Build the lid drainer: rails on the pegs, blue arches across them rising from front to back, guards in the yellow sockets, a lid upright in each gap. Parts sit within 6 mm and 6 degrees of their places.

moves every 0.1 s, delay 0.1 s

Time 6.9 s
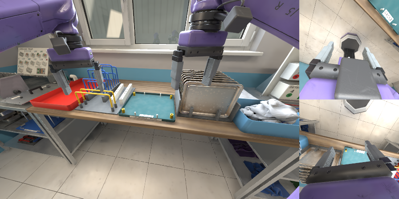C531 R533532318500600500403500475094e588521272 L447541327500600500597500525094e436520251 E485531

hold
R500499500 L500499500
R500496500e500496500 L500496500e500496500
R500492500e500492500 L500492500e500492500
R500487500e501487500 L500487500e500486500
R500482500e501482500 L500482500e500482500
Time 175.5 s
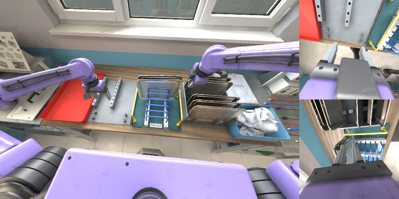C558 R566610340501596529495529405021e603519258 L433627330501600500600499491070e376557270 E505558

R572501479500502500500e544519456
R563501481500502500500e537520461
R553502484e537529466
R544502487500501499507e551559469
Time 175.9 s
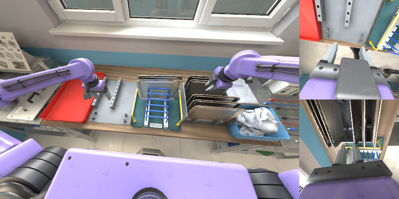C558 R587610334501595530493530405021e616526245 L433627330500600500600499491070e376557270 E505558

R540505490500501499500e555580473
R539510492e548587478
R533519495500502499500e532573486
R523527498e519555494
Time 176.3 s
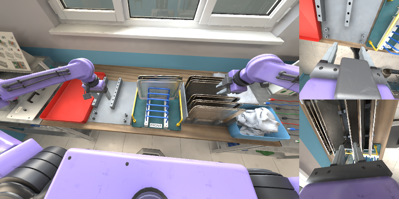C558 R599612331501595530493530405028e632550237 L433627330501600500600499491070e376557270 E505558

R513532501e510537501
R506531503e505523504
R502525503e503514503
R501515502
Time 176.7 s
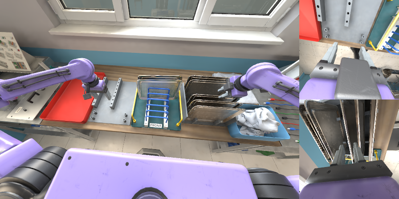C558 R604622331502595530492530405028e635560237 L433628330500600500600499491070e376557270 E505558

hold
hold
hold
R500502500
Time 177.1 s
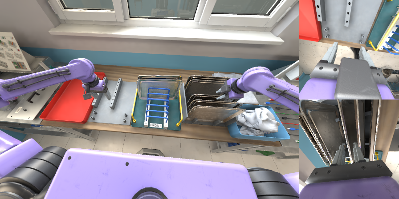C558 R604624331502595530492530405028e635560238 L433627330500600500600500491070e376557270 E505558

R500511503
R501522507
R501530509
R501531510501500500492
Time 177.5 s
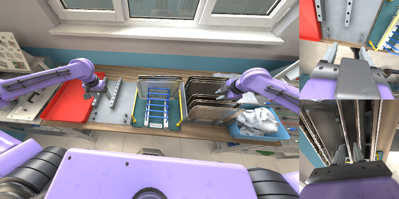C558 R604628332502595530492530405028e634559241 L433627330500600500600500491070e376557270 E505558

R501523508
R500514505
hold
R500502500500500500500
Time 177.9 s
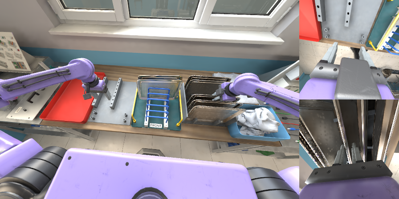C558 R604635335502595531492531405020e633557244 L433627330500600500600500491070e376557270 E505558

hold
R500500500500500500480
hold
R500500500
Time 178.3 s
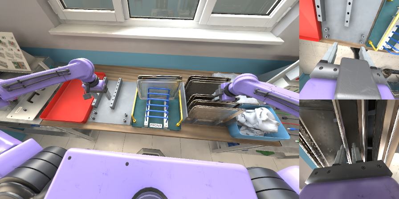C558 R604636335502595531492531405011e633557244 L433627330500600500600500491070e376557270 E505558

hold
R500498500
R500490500
R500478500
R500462500
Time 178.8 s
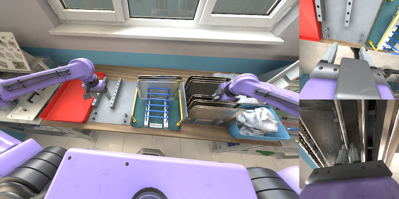C558 R604633335502595531492531405011e633557243 L433627330500600500600500491070e376557270 E505558

R500450499e501497489
R500442499e502501489
R499438500e502505493
R500438500e501504498
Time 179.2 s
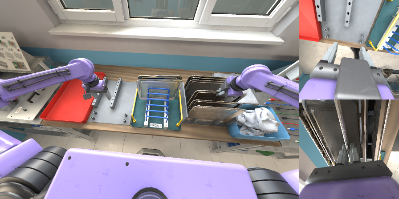C558 R604619335502595531492531405011e634557240 L433627330500600500600500491070e376557270 E505558

R500441500
R500450500e499497502
R500460500e499497503
R500475499
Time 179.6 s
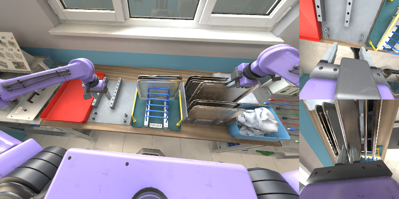C558 R604602335502595531492531405011e634556240 L433627330500600500600500491070e376557270 E505558

hold
hold
R500499500
hold
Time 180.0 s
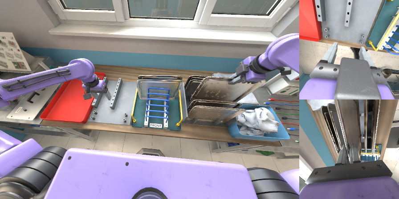C558 R604597335502595531492531405011e634557240 L433628330500600500600500491070e376557270 E505558

hold
R490499506
R479499512
R462499518
R448499521
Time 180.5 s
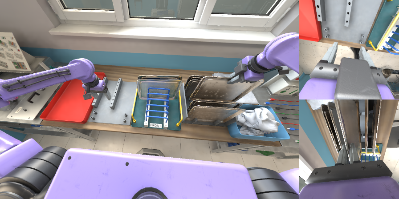C558 R601597337502595531492531405011e631552244 L433628330500600500600500491070e376557270 E505558

R437499518499500500500e475465537
R431500513
R429501509
R428500506
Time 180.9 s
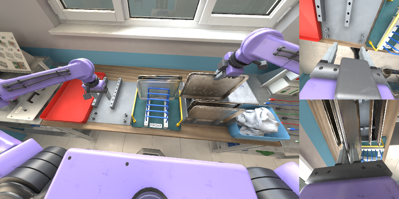C558 R582597342503595530491530405011e623540256 L433627330500600500600500491070e376557270 E505558

R428500505e463473535
R428500505e460476535
R427500506e457478535
R427500506e453480534
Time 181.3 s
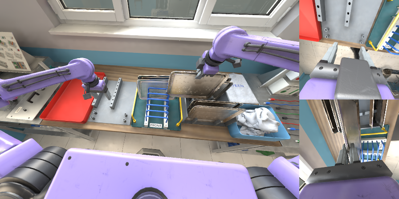C558 R560597345503595530491530405011e611532267 L433627330500600500600500491070e376557270 E505558

R427500505e450483532
R428500505e448486530
R429499505e447490528
R433501505e448493525
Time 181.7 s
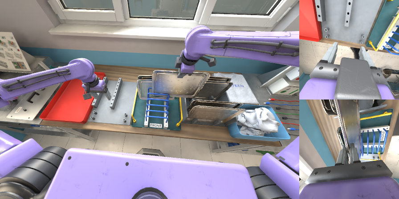C558 R537598347503595530491530405011e595527277 L433627330500600500600500491070e376557270 E505558

R443507504e456498521
R456515503
R473527502500499501500
R487537502499498500500
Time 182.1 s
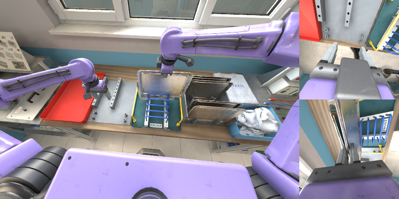C558 R519601348503595530492530405011e582527283 L433628330500600500600500491070e376557270 E505558

R496542502499498500500
R500543502499497500500e498518515
R500539501499497500500
R500535501499496500500
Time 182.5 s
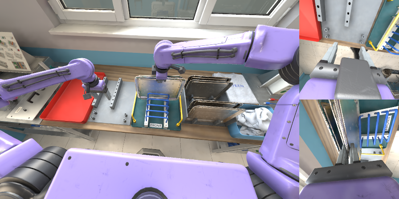C558 R517614349502596529494529404011e580532288 L433627330500600500600500491070e376557270 E505558

R500529501498496500500
R500524501498496500500
R500517501
R500512500
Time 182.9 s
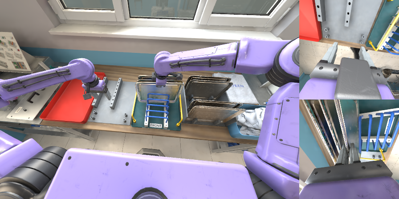C558 R517623350500596527498527404011e580536291 L433628330500600500600500491070e376557270 E505558

hold
hold
R500501499
hold
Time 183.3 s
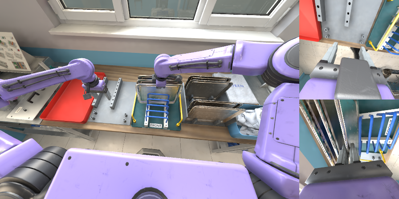C558 R517625350500596528499528404011e579537292 L433628330500600500600500491070e376557270 E505558

hold
R500502500499500500510
hold
hold
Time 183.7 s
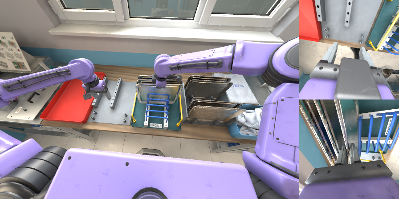C558 R517626350500596527499527404021e579537292 L433628330500600500600500491070e376557270 E505558

R500500500
R500497499
R500488496
R501476493e508490491
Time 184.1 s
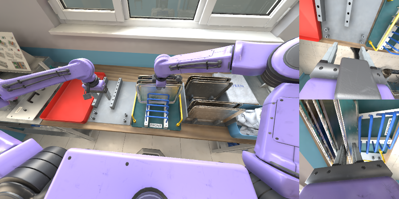C558 R517625350500596527499527404021e579537291 L433628330500600500600500491070e376557270 E505558

R505464488e514484485
R512459485
R527466482
R543477481501501500500
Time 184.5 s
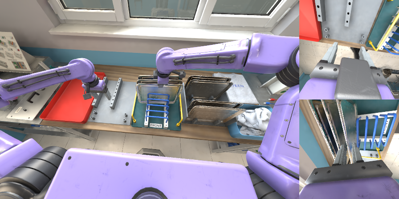C558 R522613345500596527499527404021e585531286 L433628330501600500600499491070e376557270 E505558

R558489480e551495468
R567496479501502500500e557502464
R572499478e560509460
R573500477500502500500e559513456
